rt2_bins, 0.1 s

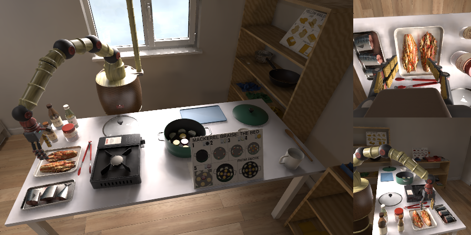R 697 -392 148, -1 0 -100, -100 1 1, 86. Base. Camera 1597 212 1022, -76 14 -63, 19 98 -1

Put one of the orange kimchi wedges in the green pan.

0 130 131 116 128 128 126 90 128 128 128
